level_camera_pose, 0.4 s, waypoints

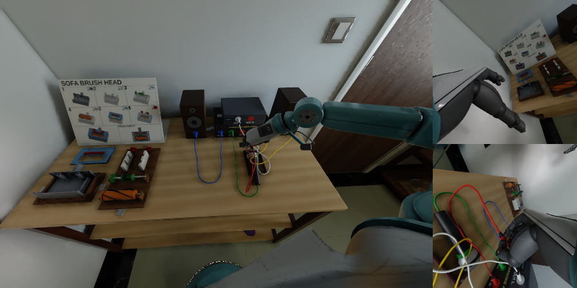R 126 406 372, -10 90 43, -98 0 -21, 2, tips 18 34 107, 19 57 108, 6 46 62. L -478 114 74, 0 100 0, 39 0 -92, 96, tips 15 12 123, 21 -106 124, 4 -106 125. Base. Head -23 47. Camera 532, 0 73 68, 100 0 0
R532601343490590543402500479002t500500500i500500500m500500500 L380528269500600500539500408096t500500500i500500500m500500500 B500500500 E500500

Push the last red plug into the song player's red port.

R539603366496590543401500489000t500506497i501495498 E501500
